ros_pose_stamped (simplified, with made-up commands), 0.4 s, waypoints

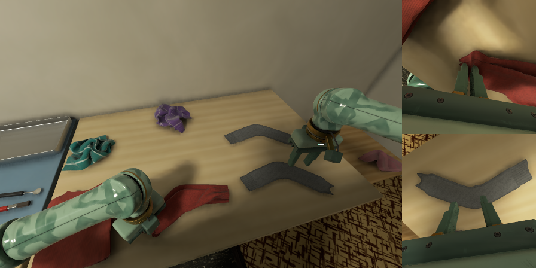R 394 -395 881, 0 0 -100, 19 98 0, 42. L 353 76 796, -1 0 -100, 60 -80 0, 7. Base. Head -15 45. Camera 168 -21 1317, 68 -18 -71, -26 -97 0
right_pose: {position: {x: 0.3941, y: -0.3952, z: 0.8815}, orientation: {x: -0.096, y: -0.995, z: -0.002, w: 0.001}}
right_gripper: {position: 0.0416}
left_pose: {position: {x: 0.3534, y: 0.0757, z: 0.7961}, orientation: {x: 0.949, y: 0.316, z: -0.003, w: 0.001}}
left_gripper: {position: 0.0066}
base: {forward: 0.0000, left: 0.0000, turn_left: 0.000}
head: {pan: -0.260, tilt: 0.787}

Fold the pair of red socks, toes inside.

right_pose: {position: {x: 0.3946, y: -0.3953, z: 0.8809}, orientation: {x: -0.096, y: -0.995, z: -0.002, w: 0.001}}
left_pose: {position: {x: 0.3548, y: 0.0735, z: 0.7962}, orientation: {x: 0.949, y: 0.314, z: -0.002, w: -0.007}}
left_gripper: {position: 0.0072}
base: {forward: 0.0001, left: -0.0002, turn_left: 0.000}
